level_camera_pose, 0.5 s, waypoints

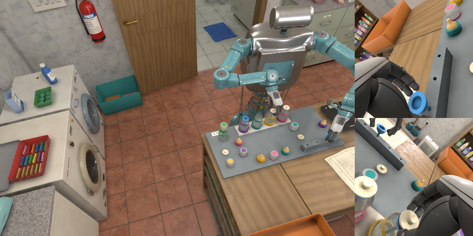R 495 1064 907, 0 100 0, 24 0 -97, 32, tips 15 22 125, 21 70 126, 4 69 125. L 764 1108 732, 0 100 0, 51 0 86, 47, tips 15 -16 124, 21 -78 126, 4 -78 125. Base. Camera 2063, -7 76 64, 100 9 0
R624766477500600500524500403032t500500500i500500500m500500500 L691777433500600500551500586047t500500500i500500500m500500500 B500500500

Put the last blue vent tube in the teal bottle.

R624763477500600500524500403046t500492500i500509500m500509501 L691777433500600500551500586046i499500500m501500500
